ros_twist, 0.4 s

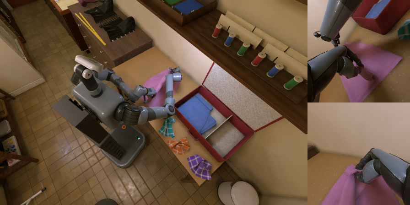R 756 -102 89, 14 67 -73, 98 -21 0, 0, tips 16 32 123, 24 48 124, 6 48 122, -14 43 56. L 394 -120 106, 5 14 -99, -92 40 1, 0, tips 14 -44 121, 24 -55 124, 6 -45 63, -14 -42 57. Base. Camera -113 -524 1218, 38 28 -88, 60 -80 0

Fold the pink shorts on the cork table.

right_twist: {linear: {x: -0.013, y: -0.042, z: -0.030}, angular: {x: 0.18, y: -0.03, z: 0.00}}
right_gripper: {position: 0.000}
right_thumb: {thumb_x: 0.000, thumb_y: 0.000, thumb_z: 0.000}
right_index: {index_x: 0.000, index_y: 0.000, index_z: 0.000}
right_middle: {middle_x: 0.000, middle_y: 0.000, middle_z: 0.000}
right_ring: {ring_x: 0.000, ring_y: 0.000, ring_z: 0.000}
left_twist: {linear: {x: -0.013, y: -0.062, z: -0.058}, angular: {x: 0.04, y: 0.00, z: -0.03}}
left_gripper: {position: 0.000}
left_thumb: {thumb_x: 0.000, thumb_y: 0.000, thumb_z: 0.000}
left_index: {index_x: 0.000, index_y: 0.000, index_z: 0.000}
left_middle: {middle_x: 0.000, middle_y: 0.000, middle_z: 0.000}
left_ring: {ring_x: 0.000, ring_y: 0.000, ring_z: 0.000}
cmd_vel: {linear: {x: 0.000, y: 0.000}, angular: {z: 0.000}}
